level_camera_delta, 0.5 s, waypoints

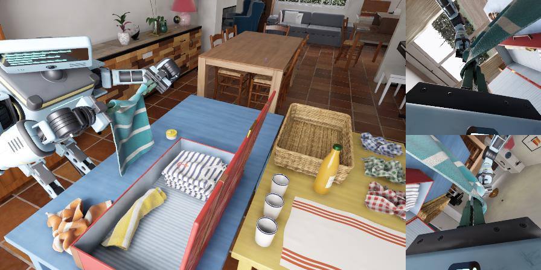R -295 416 814, 41 18 89, -65 -63 43, 4. L -223 414 969, -44 18 -88, 75 62 -25, 5. Base. Camera 740, 2 54 84, 100 -4 0

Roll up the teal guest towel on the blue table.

R504502498527512556496 L505502498528489556495 B500500500
